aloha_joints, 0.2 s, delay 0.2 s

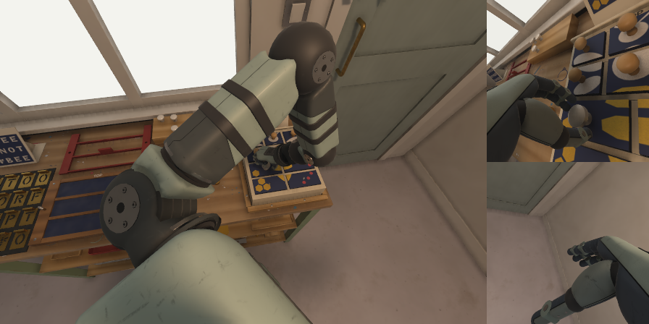R joints 153 -12 -61 124 -57 -9 -17, 429 -358 359, 0 0 -100, 100 0 0, 81, tips 13 -10 103, 18 89 104, 3 90 105, -11 90 102. L joints 118 -2 19 109 53 -20 100, 409 261 106, 0 0 -100, 20 -98 0, 36, tips 13 -15 105, 20 -64 106, 5 -63 106, -8 -34 55. Torso joints 797. Base. Head 47 58. Camera 101 49 716, 36 38 -85, 73 -69 0
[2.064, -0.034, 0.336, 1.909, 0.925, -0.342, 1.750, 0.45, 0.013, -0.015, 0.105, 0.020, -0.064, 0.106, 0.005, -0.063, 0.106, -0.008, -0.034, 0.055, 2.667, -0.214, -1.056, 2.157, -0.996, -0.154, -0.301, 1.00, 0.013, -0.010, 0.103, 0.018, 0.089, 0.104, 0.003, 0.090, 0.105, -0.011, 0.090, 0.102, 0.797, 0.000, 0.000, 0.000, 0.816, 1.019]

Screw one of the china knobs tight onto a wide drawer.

[2.059, -0.036, 0.332, 1.908, 0.923, -0.335, 1.744, 0.27, 0.013, -0.026, 0.103, 0.019, -0.056, 0.105, 0.005, -0.055, 0.104, -0.008, -0.034, 0.055, 2.667, -0.213, -1.056, 2.157, -0.996, -0.154, -0.301, 1.00, 0.013, -0.010, 0.103, 0.018, 0.089, 0.104, 0.003, 0.090, 0.105, -0.011, 0.090, 0.102, 0.797, 0.000, 0.000, 0.000, 0.814, 1.018]
